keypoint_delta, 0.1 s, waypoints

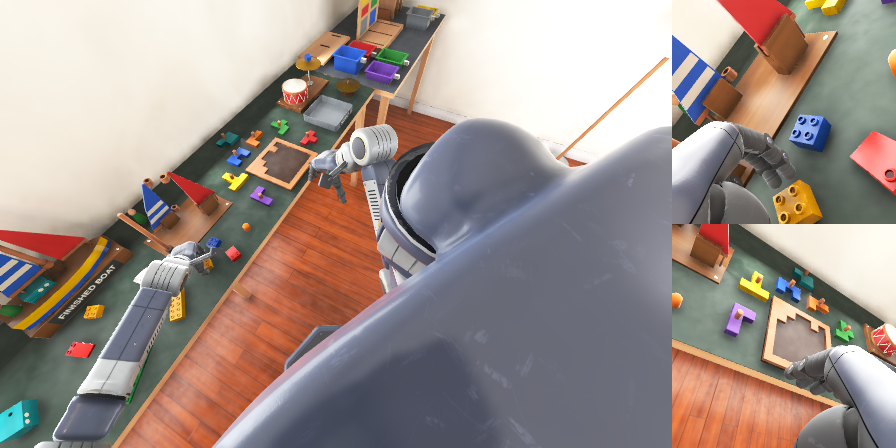R -24 522 417, 0 100 0, -73 0 68, 96, tips 15 -12 123, 21 106 124, 4 106 125, -13 107 122, -28 104 102. L -404 701 265, -1 100 3, 51 3 -86, 42, tips 15 -18 124, 24 -75 125, 6 -75 125, -10 -40 66, -22 -40 59. Base. Camera 725, 0 87 50, 100 0 0

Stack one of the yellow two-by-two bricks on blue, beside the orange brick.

R500500500500500500500500500 L500502500498500504503501496t500496500i500504500m500504500r500500500l500500500 B500500500
